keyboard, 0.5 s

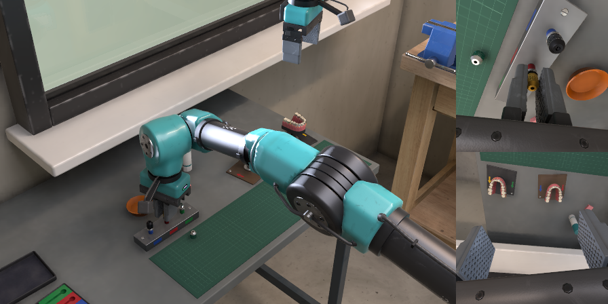R 155 571 1150, 0 100 0, -46 0 -89, 94. L -140 851 936, -5 100 0, -88 -5 47, 13. Camera 905, 0 60 80, 100 1 0

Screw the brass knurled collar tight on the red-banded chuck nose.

L> k3 e57 x5
